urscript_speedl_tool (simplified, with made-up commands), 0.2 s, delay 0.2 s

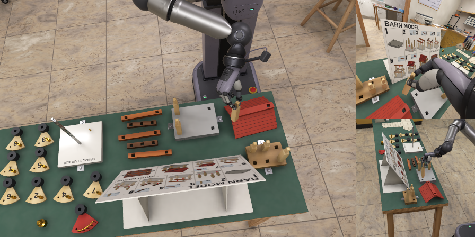R 107 757 404, 34 85 -41, -76 0 -64, 1, tips 12 29 104, 13 47 106, 6 38 53, -9 36 47. Base. Camera 958, -8 90 43, 100 9 0

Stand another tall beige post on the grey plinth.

speedl(in_tool([-0.108, 0.027, -0.047, -0.37, 0.01, 0.57]), a=5)
rq_move(255)
set_thumb([0.000, 0.000, 0.000])
set_index([0.000, 0.000, 0.000])
set_middle([0.000, 0.000, 0.000])
set_ring([0.000, 0.000, 0.000])
set_base([0.000, 0.000, 0.00])
